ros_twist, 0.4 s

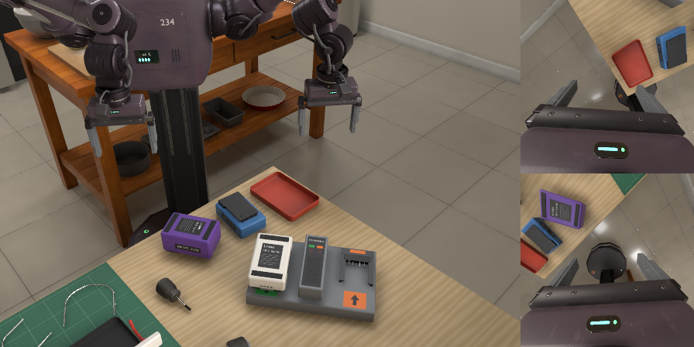R 508 -52 1071, 0 0 -100, 0 -100 0, 110. L 461 406 1060, 0 0 -100, 0 -100 0, 110. Camera 1417 169 1679, -79 6 -61, 9 100 -1

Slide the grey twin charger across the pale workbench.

right_twist: {linear: {x: 0.000, y: 0.000, z: 0.000}, angular: {x: 0.00, y: 0.00, z: 0.00}}
right_gripper: {position: 0.110}
left_twist: {linear: {x: -0.004, y: 0.002, z: -0.008}, angular: {x: -0.04, y: -0.35, z: -0.10}}
left_gripper: {position: 0.070}
